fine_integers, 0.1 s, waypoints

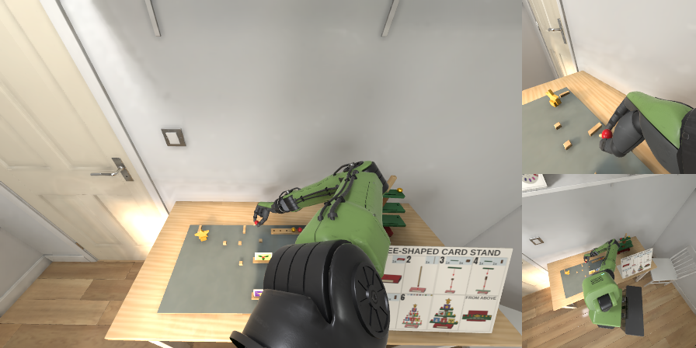R 352 -492 88, 21 50 -84, 86 -51 -8, 7, tips 15 31 124, 15 62 126, 7 44 65, -10 42 57. Base. Head -60 39. Camera 93 -75 766, 39 -68 -63, -87 -50 0
35159,-49230,8751,-23787,-13206,-6322,747,1540,3065,12442,1540,6202,12563,677,4422,6490,-976,4209,5713,0,0,0,-10529,6766

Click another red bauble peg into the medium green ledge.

35258,-49404,7151,-25314,-16074,-4369,0,1544,3888,12247,1655,5405,12352,665,4418,6561,-974,4213,5705,-4,0,-4,-10515,6769
